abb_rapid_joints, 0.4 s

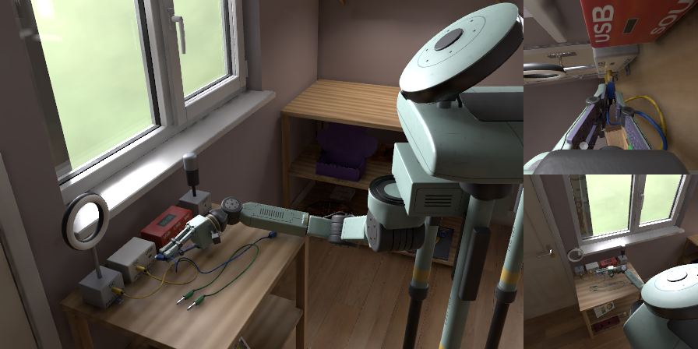R joints 81 53 -74 86 122 -54 26, 828 -155 810, 67 72 -16, -19 -4 -98, 11. Torso joints 597. Base. Camera 456 956 1664, 7 -88 -47, -100 -6 -3
MoveAbsJ [80.7,53.1,-74.2,86.2,122.1,-53.8,26.0], vmax, fine, tool0;
g_MoveTo 10.8;
Set_torso [597.0];
Set_base [0.0,0.0,0.0];

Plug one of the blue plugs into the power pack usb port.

MoveAbsJ [80.5,53.0,-74.3,85.9,122.0,-53.7,25.9], vmax, fine, tool0;
g_MoveTo 0.4;
